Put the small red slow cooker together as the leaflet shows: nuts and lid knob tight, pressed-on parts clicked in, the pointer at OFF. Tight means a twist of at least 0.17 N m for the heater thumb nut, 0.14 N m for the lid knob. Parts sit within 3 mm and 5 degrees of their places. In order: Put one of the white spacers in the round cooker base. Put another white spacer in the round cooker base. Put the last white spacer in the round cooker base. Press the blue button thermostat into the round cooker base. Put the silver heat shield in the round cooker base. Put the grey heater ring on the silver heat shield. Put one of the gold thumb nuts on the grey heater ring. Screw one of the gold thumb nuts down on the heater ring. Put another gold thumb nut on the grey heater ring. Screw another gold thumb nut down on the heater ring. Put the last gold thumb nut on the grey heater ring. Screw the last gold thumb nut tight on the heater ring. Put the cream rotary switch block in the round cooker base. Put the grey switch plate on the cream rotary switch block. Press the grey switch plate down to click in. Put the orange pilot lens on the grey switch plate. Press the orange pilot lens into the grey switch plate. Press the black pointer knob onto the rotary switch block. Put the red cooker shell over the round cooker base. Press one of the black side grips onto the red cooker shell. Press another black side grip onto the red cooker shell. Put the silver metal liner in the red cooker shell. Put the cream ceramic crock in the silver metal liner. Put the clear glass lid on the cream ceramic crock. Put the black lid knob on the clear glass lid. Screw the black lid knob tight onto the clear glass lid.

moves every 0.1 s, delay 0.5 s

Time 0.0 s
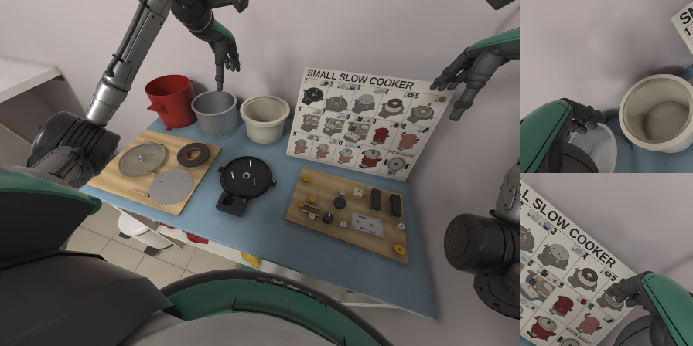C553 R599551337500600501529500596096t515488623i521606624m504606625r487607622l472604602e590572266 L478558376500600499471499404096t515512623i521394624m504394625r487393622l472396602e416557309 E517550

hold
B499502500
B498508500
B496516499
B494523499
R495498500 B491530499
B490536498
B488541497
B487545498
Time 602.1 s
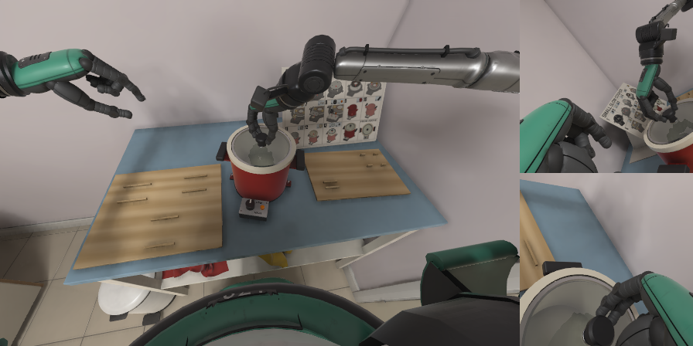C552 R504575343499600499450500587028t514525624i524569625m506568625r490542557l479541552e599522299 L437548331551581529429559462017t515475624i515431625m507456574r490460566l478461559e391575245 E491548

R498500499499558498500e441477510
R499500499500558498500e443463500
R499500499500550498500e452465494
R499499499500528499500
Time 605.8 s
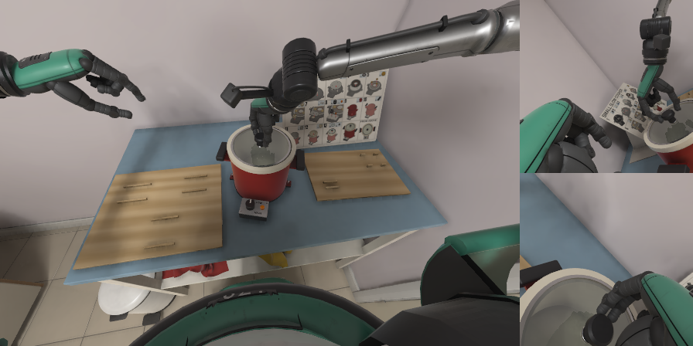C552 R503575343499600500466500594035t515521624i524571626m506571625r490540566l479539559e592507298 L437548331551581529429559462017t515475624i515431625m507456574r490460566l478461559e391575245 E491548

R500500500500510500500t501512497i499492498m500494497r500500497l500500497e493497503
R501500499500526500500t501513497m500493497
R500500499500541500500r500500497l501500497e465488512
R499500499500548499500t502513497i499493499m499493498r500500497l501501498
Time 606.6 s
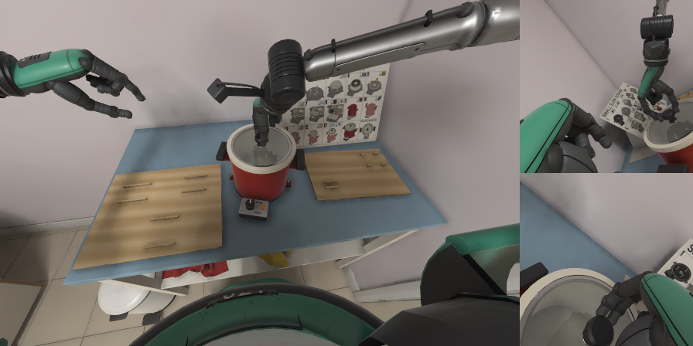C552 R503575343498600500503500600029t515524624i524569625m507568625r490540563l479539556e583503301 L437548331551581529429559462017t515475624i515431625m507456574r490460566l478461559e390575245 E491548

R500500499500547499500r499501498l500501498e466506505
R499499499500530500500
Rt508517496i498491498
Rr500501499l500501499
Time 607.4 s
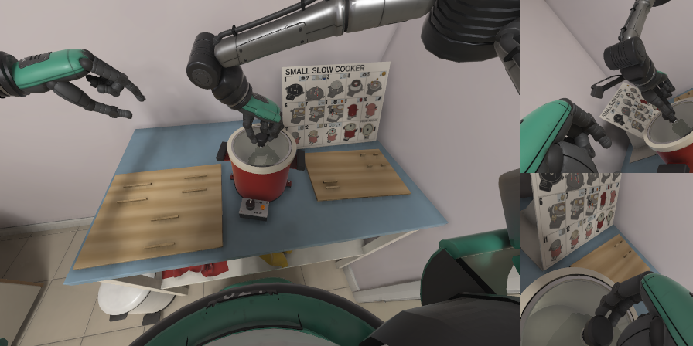C552 R503575342499600501594501533027t513525624i525569625m506567625r490541557l479541552e556504308 L437548331551581528429559462017t515475624i515431625m507456574r490460566l478461559e391575245 E491548

R498499502500499500500t499500500i501500500m500501500r500499500
R498499502500498500500t499499500i500501500r500499500
R499499501500493500500t500498500i500501500m500501500e501495498
R499499501500474500500t500498500i500502500m500502500
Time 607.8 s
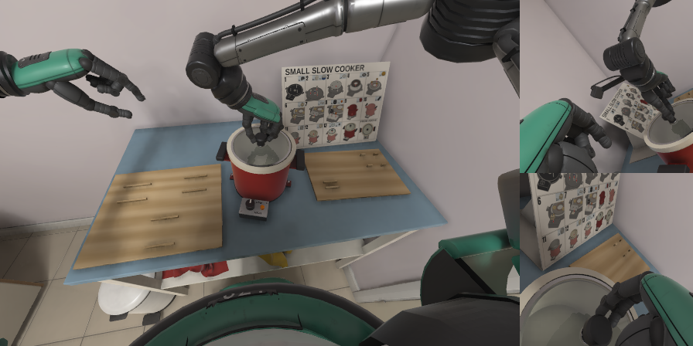C552 R503575342499600500594501534028t515525624i524569626m506566625r490542556l478542551e556504308 L437548331551581529429559462017t515475624i515431625m507456574r490460566l478461559e391575245 E491548

R500499501500455500500t500497500i500503500m500503500
R501500500500446500500t500495500i499505500m501507500r500499502l500499501e541491491
R502500499500444501500t501496500m501507499r500500505l501498505
R501500499500444501500i499502499m501504500r500499505l500499504e550502487
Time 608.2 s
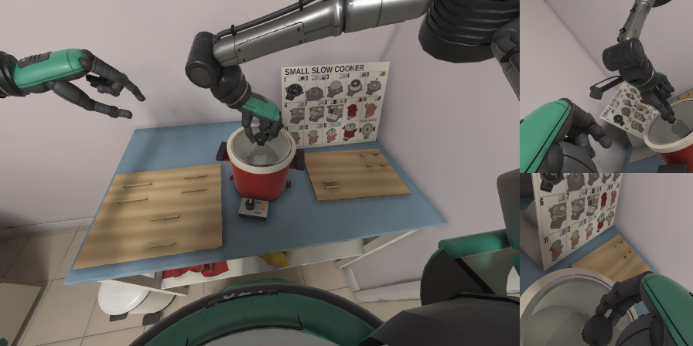C552 R503575343499600500592501538032t514523624i525571626m505568625r490541556l478542551e556503308 L437548331551581529429559462017t515475624i515431625m507456574r490460566l478461559e391575245 E491548

R501500499500445501500l500499503
R501500500500445501500r500501504l501498503e550513483
R502500500500445501500m500499500r500501504
R501499500500451501500i500499500l501499502
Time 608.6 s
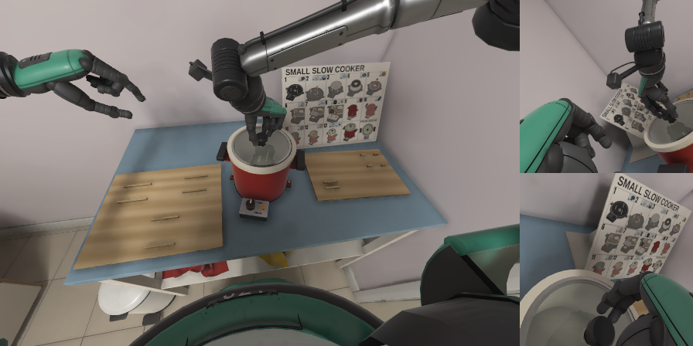C552 R503575343499600500542501591042t514519624i524576626m506575625r490540558l478541553e572500304 L437548331551581529429559462017t515475624i515431625m507456574r490460566l478461559e391575245 E491548

R501499501499457501500r500500502l500500501
R501500501499460501500
R500500501499461501500l500501501
R499500501499462501500e504527506
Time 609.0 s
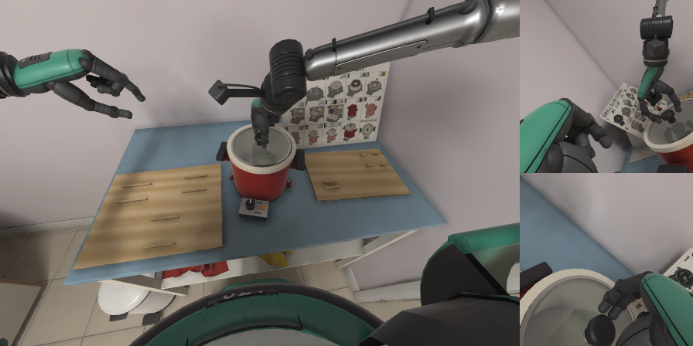C552 R503575343500600500461500592043t515518624i524576625m506576625r490541564l479538557e592505298 L437548331551581529429559462017t515475624i515431625m507456574r490460566l478461559e391575245 E491548

R499500501499460501500l500501501e500539512
R501500501499455501500
R501500501499455501500
R499499500500472501500
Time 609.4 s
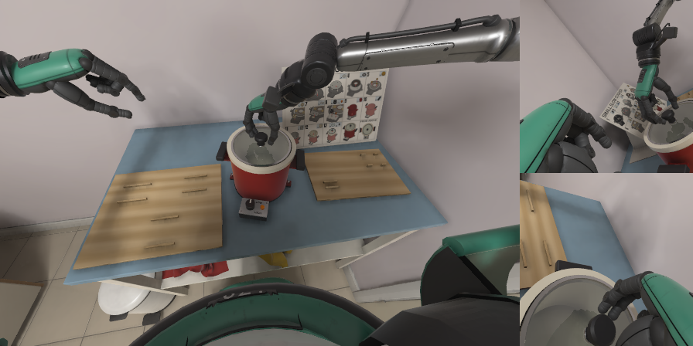C552 R503575343500600500415500553043t515518624i524575625m506576625r490541566l479538559e599512296 L437548331551581529429559462017t515475624i515431625m507456574r490460566l478461559e391575245 E491548

R499500499500490501500
hold
hold
hold
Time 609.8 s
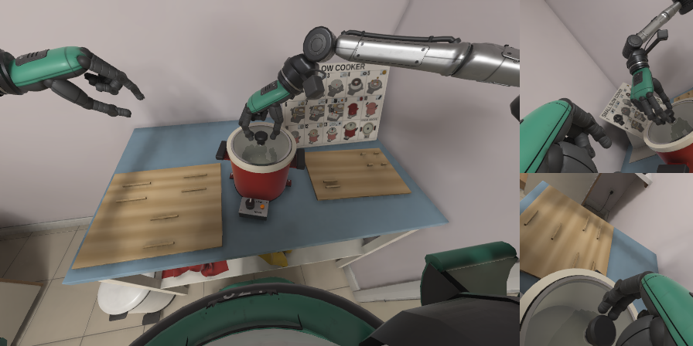C552 R504574343500600500400500492042t515518624i524575625m506576625r490541566l479539559e596525301 L437547330551581529429559462017t515475624i515431625m507456574r490460566l478461559e390574245 E491548

hold
R500501501
R500501500500500499500
R500500500
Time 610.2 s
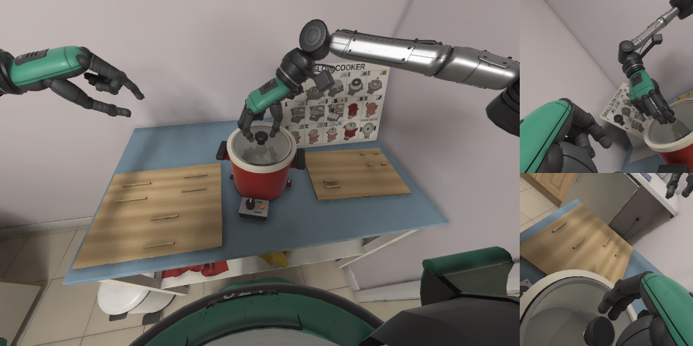C552 R503574343499600500401499483042t515518624i524575625m506576625r490541566l479539559e594526302 L437547330551581529429559462017t515475624i515431625m507456574r490460566l478461559e391574246 E491548

hold
hold
hold
Rt500505500i500496500m500495500
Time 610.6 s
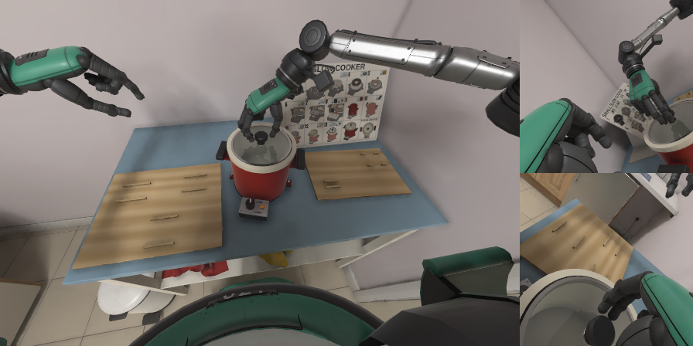C552 R503574343500600500401499483042t515518624i524575625m506576625r490541566l479539559e594526302 L437548330551581529429559462017t515475624i515431625m507456574r490460566l478461559e391574245 E491548

R500499499
Ri500496500m500495500
Rt500504500i500496500m500495500
Ri500496500m500495500
Rt500504500i500496500m500501500
Rt500506499i500498500m500496499
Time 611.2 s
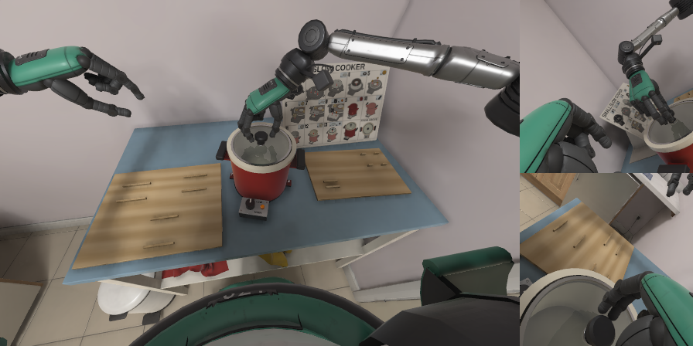C552 R503574343500600500401500483038t515520624i524573625m506573625r490541566l479539559e594526302 L437547330551581529429559462017t515475624i515431625m507456574r490460566l478461559e391574245 E491548

Rt502520494i499492498m499490496r500500498l500500498
Rt502526492i498489497m499486495r500500497
Rt502524492l501500497
Rt502525492i498487496m500486495r500500497
Rr500500497l501501498
Ri499487497l500500498
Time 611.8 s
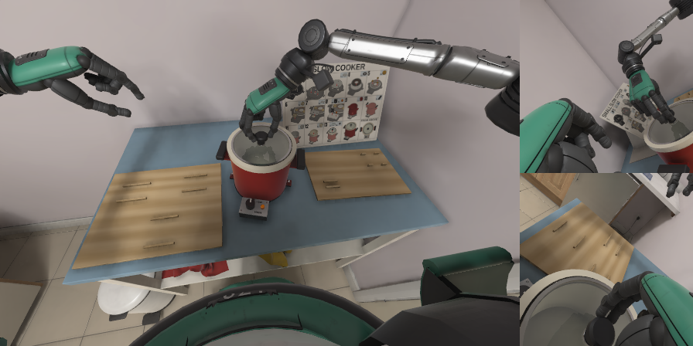C552 R503574343500600500401500483030t515524624i524569625m506570626r490541566l479539559e594526302 L437547330551581529429559462017t515475624i515431625m507456574r490460566l478461559e391574246 E491548

Ri499488497r499500497l500500498
hold
Rr500501497l500501498
hold
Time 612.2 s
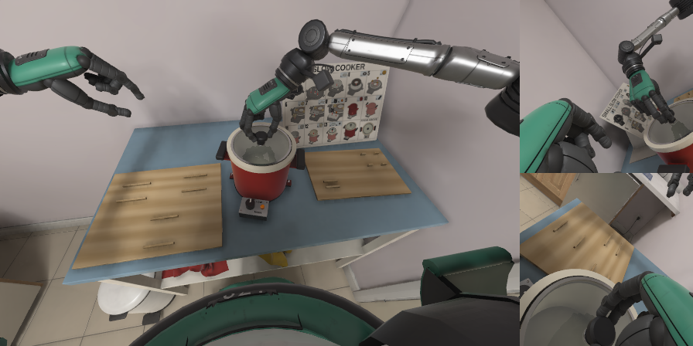C552 R503574343500600500401500483028t515526624i523568625m506569625r491541562l479540556e594526302 L437547330551581529429559462017t515475624i515431625m507456574r490460566l478461559e391574246 E491548

hold
Rr500501498l500501498
R500499499
hold
Rr499501499
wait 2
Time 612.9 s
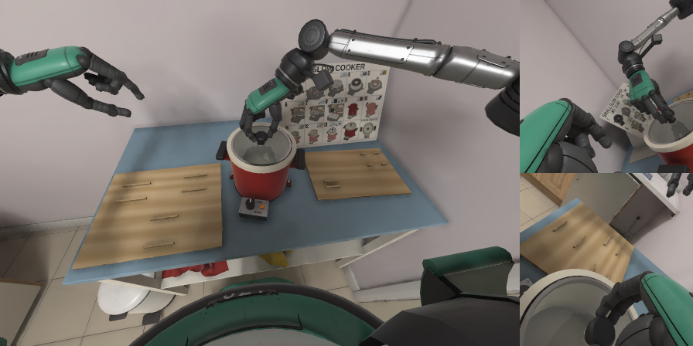C552 R503574343500600500401500483028t515526624i524568625m506569625r490542556l478541551e594526302 L437547330551581529429559462017t515475624i515431625m507456574r490460566l478461559e391574245 E491548

R500499500500501500500
R500500500500504500500
R500502500500508500500
R501503499500513500500
R501503500500516500500t504529490i498486496m499485495
R501503500500516500500t507532488i497485495m499482493
R501503501500514500500t509535486i497484495m499480492
R501503501500510500500t510535486
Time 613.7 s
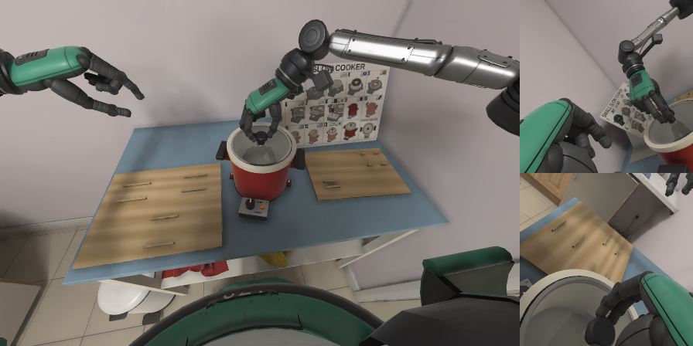C552 R503574343500600500401500487028t514526624i524568625m506569625r490543556l478542551e595525302 L437547330551581529429559462017t515475624i515431625m507456574r490460566l478461559e391574246 E491548

R501503501500508500500t511535486
R501503501499507500500t512535486
R500500501500497500500
hold
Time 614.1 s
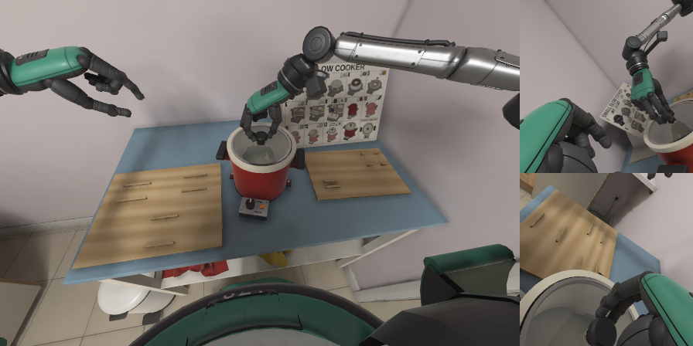C552 R503574343499600500400499509027t510526624i524567625m506569625r490543556l478542551e599524299 L437547331551581529429559462017t515475624i515431625m507456574r490460566l478461559e391574246 E491548

hold
hold
hold
R500501500500504500500
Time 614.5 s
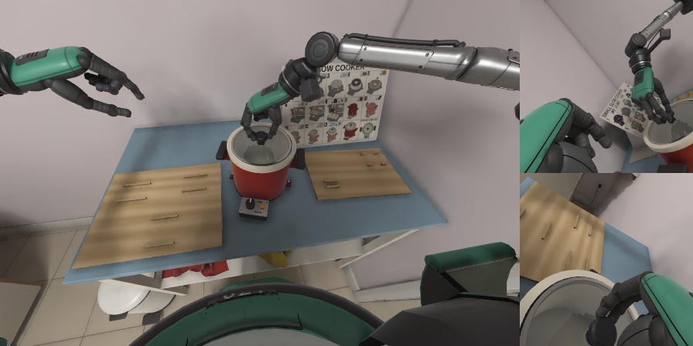C552 R503574343499600500402499518027t511526624i524567625m507569625r490543556l478542551e599524299 L437547330551581529429559462017t515475624i515431625m507456574r490460566l478461559e391574246 E491548

R500502500500509500500
R500502500500512500500t510535485i497483494
R501502500500514500500
R500503500500514500500
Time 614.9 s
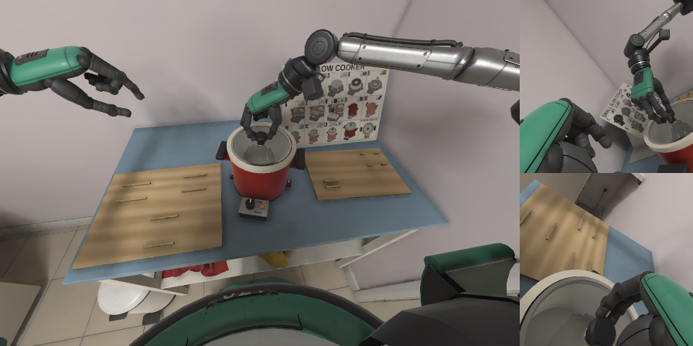C552 R503574343499600500401499513027t513526624i524567625m506569625r490543556l478542551e599524299 L437547330551581529429559462017t515475624i515431625m507456574r490460566l478461559e391574246 E491548

R500502500500514500500
R501502500500511500500t512536486
R501503500500506500500
hold
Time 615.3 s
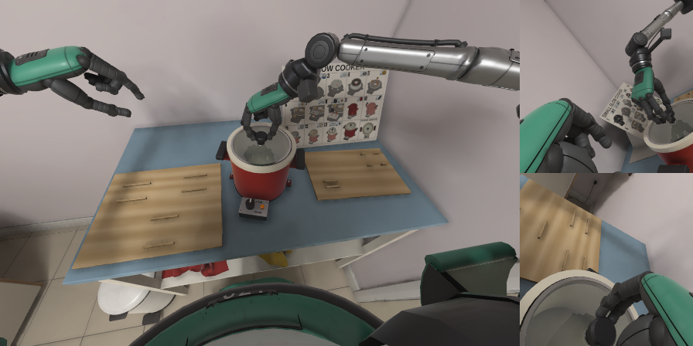C552 R503574343499600500403499525027t513526624i524567625m506569625r490543556l478542551e600523298 L437547330551581529429559462017t515475624i515431625m507456574r490460566l478461559e391574246 E491548

hold
R500502500500497500500
R500501500500494500500t513536485
R500501500499493500500
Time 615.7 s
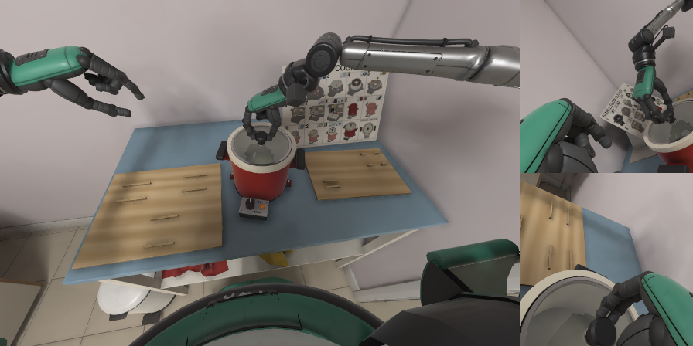C552 R503574343499600501408499540027t512526624i524567625m506569625r490543556l478542551e601522297 L437547330551581529429559462017t515475624i515431625m507456574r490460566l478461559e391574246 E491548

R500501499499493500500
R500501499500496500500
Rt507536485m499483493
hold
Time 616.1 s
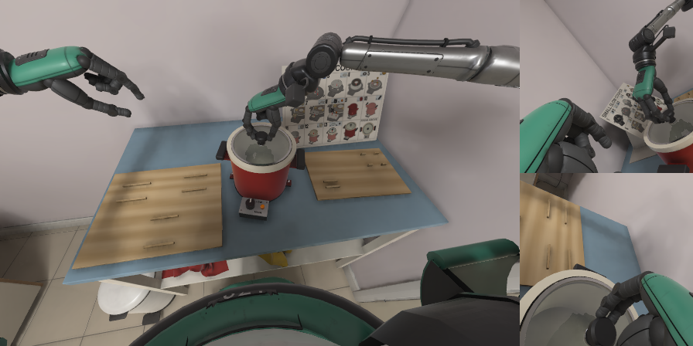C552 R503574343499600501407499537027t513526624i524567625m506569625r490543556l478542551e601522297 L437547330551581529429559462017t515475624i515431625m507456574r490460566l478461559e391574246 E491548

hold
R498501497
R497501495
R499501494t506536485
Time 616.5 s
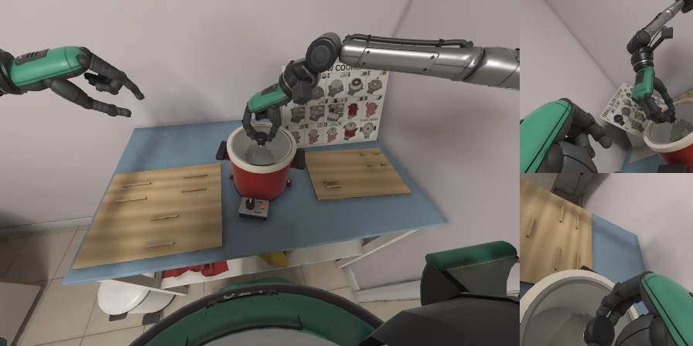C552 R503574343499600500405499530027t518526624i523568625m506567625r490543556l478542551e601523297 L437547330551581529429559462017t515475624i515431625m507456574r490460566l478461559e391574245 E491548

R502501495
R504501498t505535485
R504501501
R503501503
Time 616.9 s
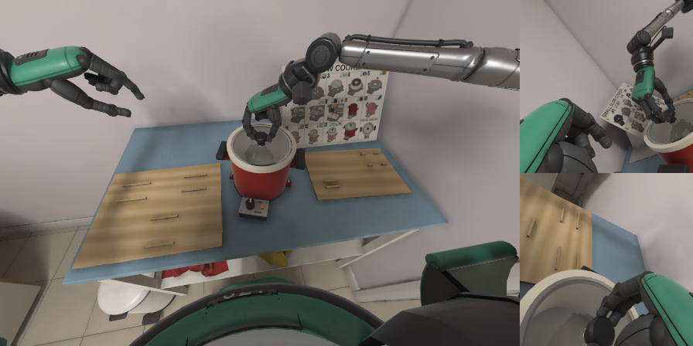C552 R503574342499600501405499530027t518526624i523568625m505567625r490543556l478542551e600523297 L437547330551581529429559462017t515475624i515431625m507456574r490460566l478461559e390574245 E491548

R501501504t503534486i498481494m501483493
R498501504
R496501503
R495501500
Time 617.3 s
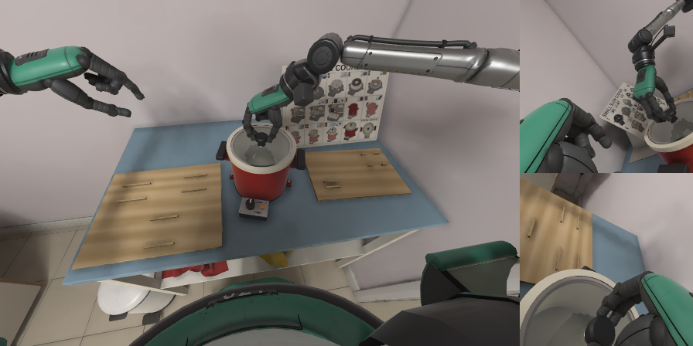C552 R504574342499600500405499530027t518526624i523569625m505568625r490543556l478542551e602523297 L437548330551581529429559462017t515475624i515431625m507456574r490460566l478461559e391574245 E491548

R496501498t500534486
R497501496
R499501495
R501501495
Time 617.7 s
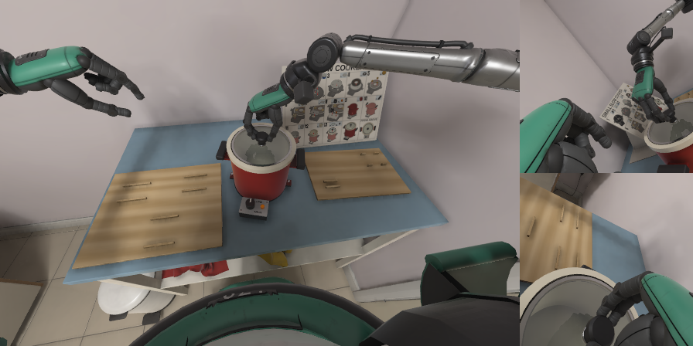C552 R503574343499600500405499530027t519526624i523569625m506567625r490543556l478542551e600523298 L437547330551581529429559462017t515475624i515431625m507456574r490460566l478461559e390574246 E491548

R502501496t499535486
R503501498
R503501500
R502501502t498534486i499481494
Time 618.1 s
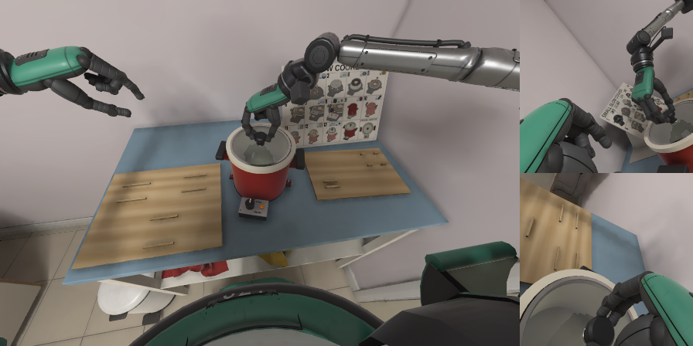C552 R503574342499600500405499530027t519526624i523568625m506567625r490543556l478542551e600523297 L437547330551581529429559462017t515475624i515431625m507456574r490460566l478461559e390574245 E491548

R500501503
R499501503
R498501501
R497501500
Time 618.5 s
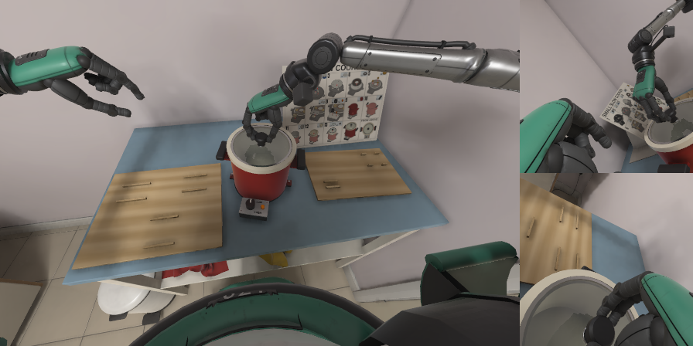C552 R504574342499600500405499530027t519526624i523569625m506567625r490543556l478542551e601523297 L437548330551581529429559462017t515475624i515431625m507456574r490460566l478461559e391574245 E491548

R497501499t497534486
R499501498
R501501498e501495499
Re500496499
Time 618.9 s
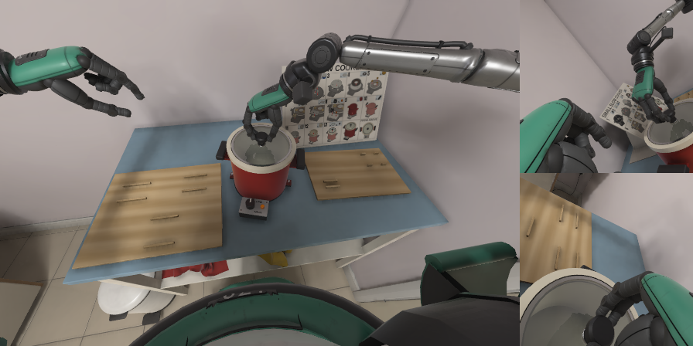C552 R503574343499600500405499530027t518526624i524568625m506567625r490543556l478542551e601524298 L437547330551581529429559462017t515475624i515431625m507456574r490460566l478461559e390574246 E491548

hold
hold
R500501499500505500500
R500501500500511500500
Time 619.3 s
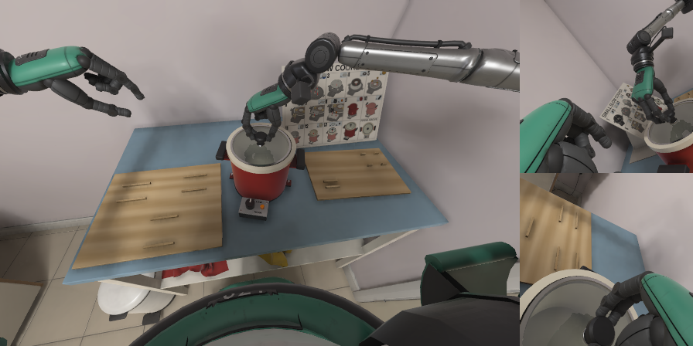C552 R503574343499600500405499531027t517526624i524568625m506568625r490543556l478542551e601523297 L437547330551581529429559462017t515475624i515431625m507456574r490460566l478461559e391574246 E491548

R500501500500514500500
R500501500500514500500
R501501501500514500500
R501501501500513499500t504534487i497484495
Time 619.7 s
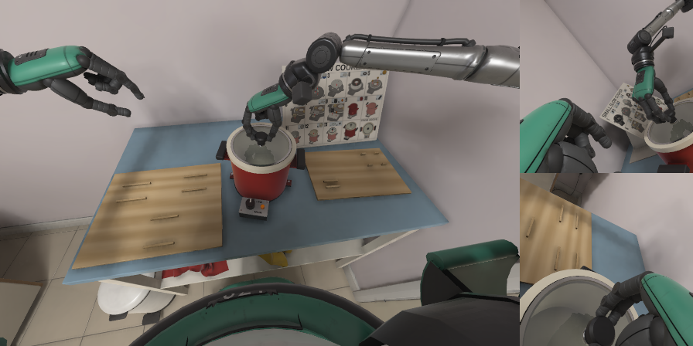C552 R503574342499600500405499531027t516526624i524568625m506568625r490543556l478542551e601522297 L437547330551581529429559462017t515475624i515431625m507456574r490460566l478461559e391574246 E491548

R501501501500508499500
R501501501t509534488
R501501501500501500500
Rt511534487
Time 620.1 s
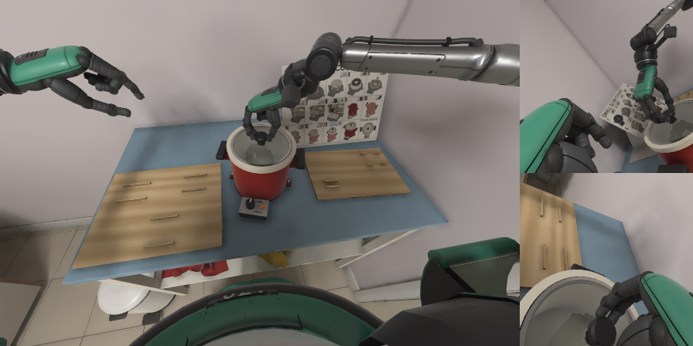C552 R503574342499600500413499550027t511526623i524567625m506569625r490543556l478542551e602520296 L437547330551581529429559462017t515475624i515431625m507456574r490460566l478461559e391574246 E491548

hold
R501501501500501500500t512535487
R501501501500507500500
R501501501500512500500
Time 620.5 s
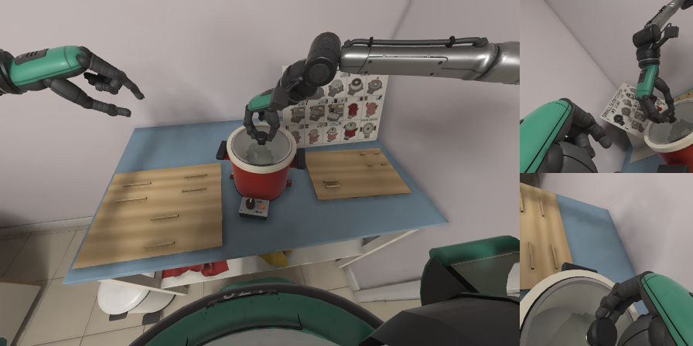C552 R503574342499600501418499558027t508526623i524566625m507569625r490543556l478542551e601520296 L437547330551581529429559462017t515475624i515431625m507456574r490460566l478461559e391574246 E491548

R501501501500509499500t514535486m499480492
hold
hold
hold
R500502500500505500500t512536486
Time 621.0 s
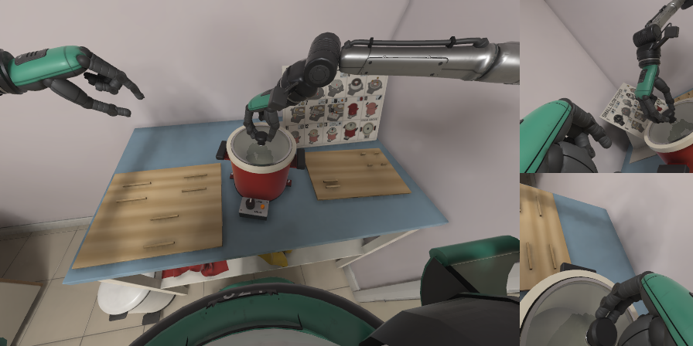C552 R503574342499600501422498563026t508526623i524566625m507569625r490543556l478542551e601519296 L437547330551581529429559462017t515475624i515431625m507456574r490460566l478461559e391574246 E491548

R500501500500509500500e497495501
R500501499500507500500t514536485i497484494
hold
hold
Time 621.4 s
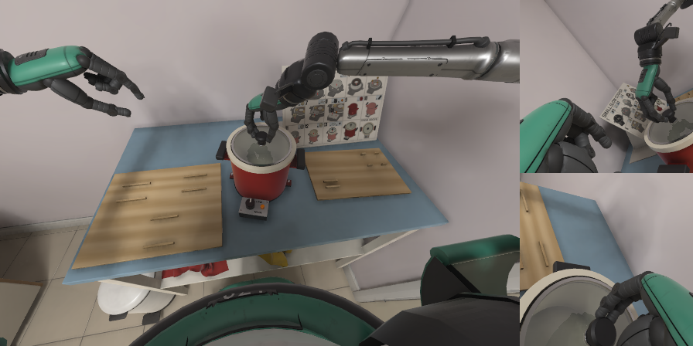C552 R503574342499600501426499567027t511526624i524566625m508569625r490543556l478542551e601519296 L437547330551581529429559462017t515475624i515431625m507456574r490460566l478461559e391574246 E491548

hold
R500501500500506500500
R500501500500510500500
R500501500500507500500
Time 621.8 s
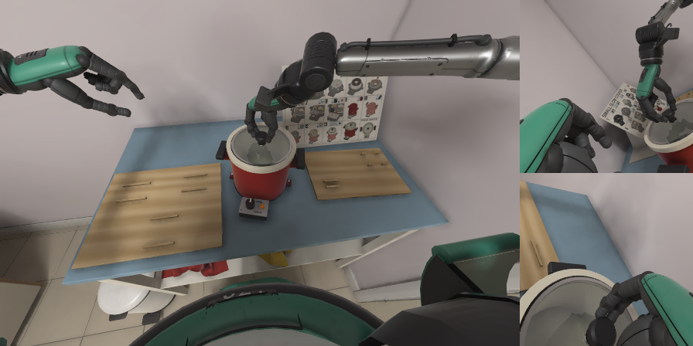C552 R503574342499600501431499573027t512526624i524566625m508569625r490543556l478542551e600517297 L437547330551581529429559462017t515475624i515431625m507456574r490460566l478461559e391574246 E491548

hold
Rt512536485i496482494m497481492
hold
R500501500500502500500
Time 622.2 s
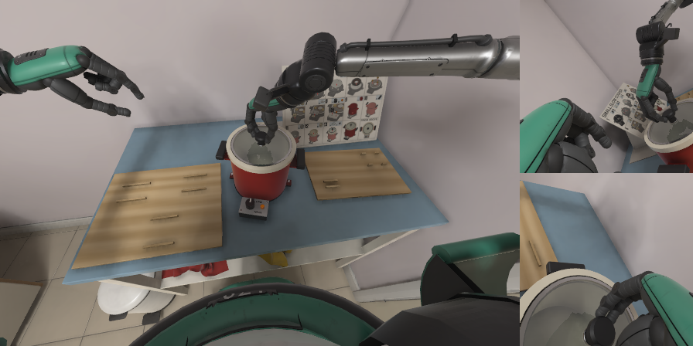C552 R503574342499600501435499576027t514526624i524567625m508569625r490543556l478542551e600517297 L437547330551581529429559462017t515475624i515431625m507456574r490460566l478461559e390574246 E491548

R499501500500505500500
R499501499500507500500t509536485m501483493
R500501499500505500500t502535486m501486494
hold
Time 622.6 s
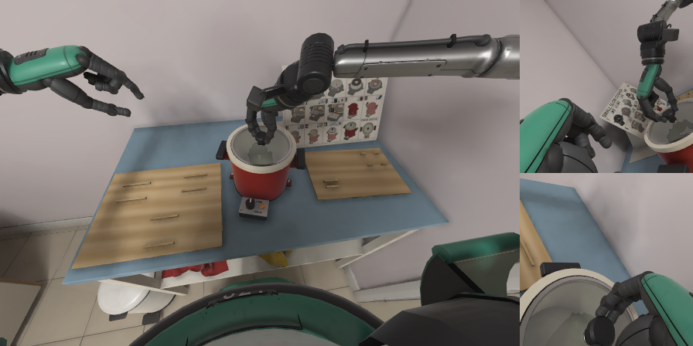C552 R503574342499600501438499578027t515526624i524567625m506568625r490543556l478542551e600517297 L437547330551581529429559462017t515475624i515431625m507456574r490460566l478461559e391574246 E491548

R500501500500501500500
Rt501535486i499481494
R500501500500500500500
R500501499500496500500t500535486
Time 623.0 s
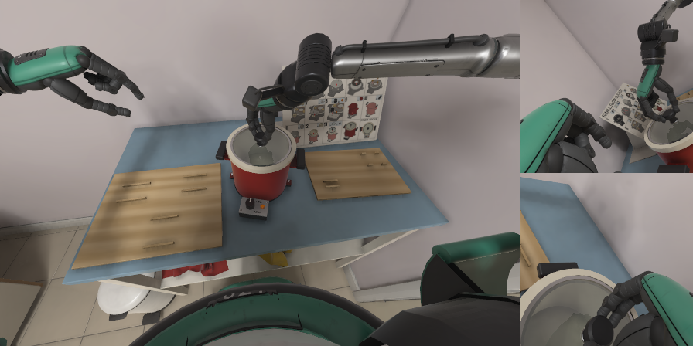C552 R503574342499600501443499582026t522525624i522568625m506566625r490543556l478542551e599517297 L437547330551581529429559462017t515475624i515431625m507456574r490460566l478461559e391574246 E491548

R499501499500492500500
R499500499500490500500t498535486
R500500499500490500500
R499500499500493500500t495535486
hold
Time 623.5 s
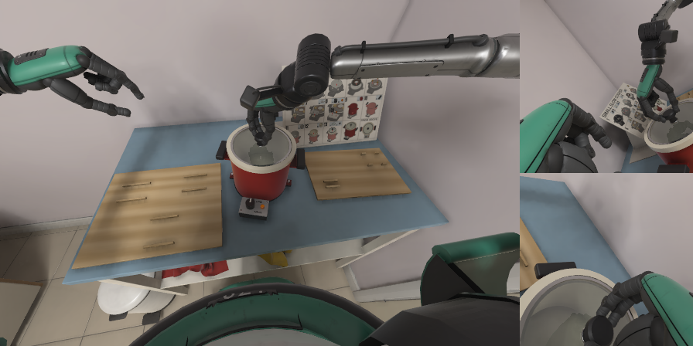C552 R503574342499600501443499582027t521525624i524568625m506566625r490543556l478542551e599517297 L437547330551581529429559462017t515475624i515431625m507456574r490460566l478461559e391574246 E491548

hold
Rt494535486m500486494
hold
R500501499500503500500
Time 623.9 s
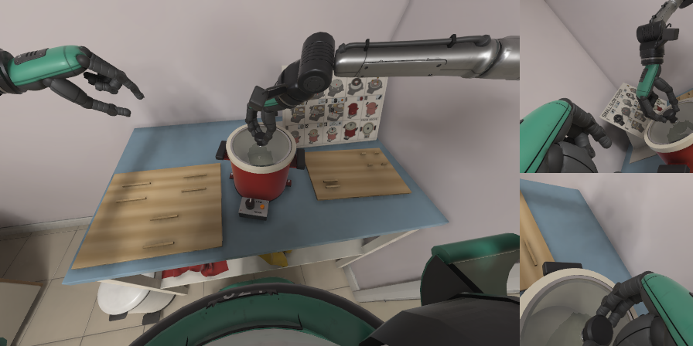C552 R503574342499600501433499574026t523526624i523569625m506566625r490543556l478542551e600518297 L437547330551581529429559462017t515475624i515431625m507456574r490460566l478461559e390574245 E491548

R500502499500505500500t494534486i498481494
R500503500500504500500
hold
R500504500
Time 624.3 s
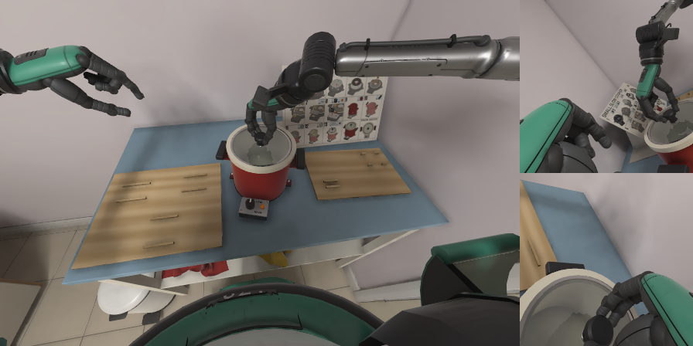C552 R503574342500600501432499574026t521526624i523568625m505566625r490543556l478542551e600518297 L437547330551581529429559462017t515475624i515431625m507456574r490460566l478461559e390574246 E491548

Rt495534486
R501504500500503500500
R501504500500506500500
R501504501499508499500
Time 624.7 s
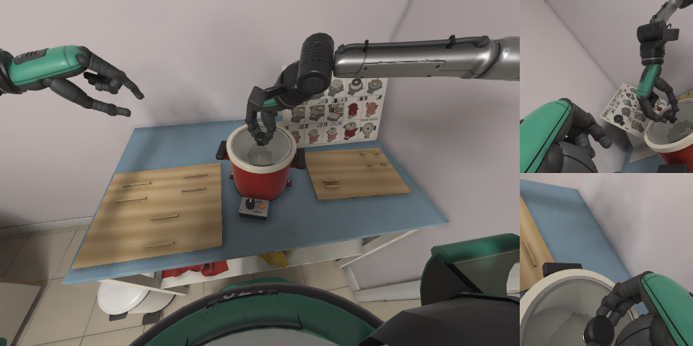C552 R503574342499600501437499578027t518526624i523568625m505567625r490543556l478542551e600518297 L437547330551581529429559462017t515475624i515431625m507456574r490460566l478461559e391574246 E491548

R501504501499508499500
R501504501500508500500
R501503501500508500500
R502504501500508499500
